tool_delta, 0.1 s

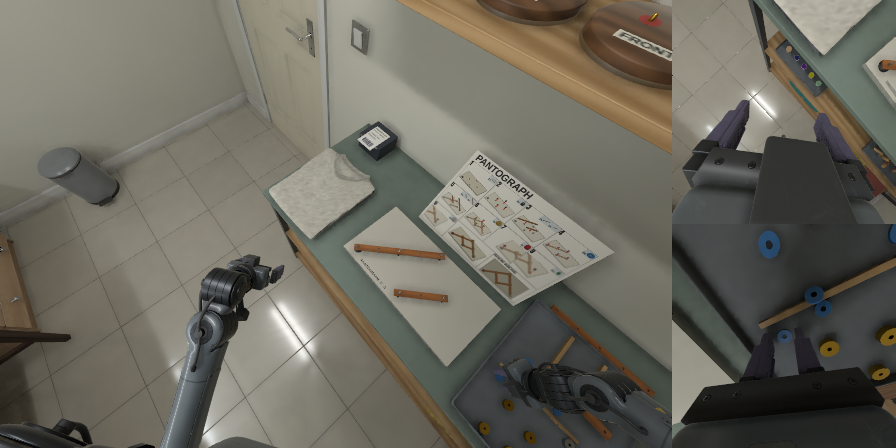R 476 836 -85, 0 100 0, 41 0 -91, 30. L -207 701 201, 9 88 46, 98 2 -22, 94. Base. Camera 864, 0 90 43, 100 0 0

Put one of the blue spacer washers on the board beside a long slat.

R500500508500500500500 L500500500 B500500500
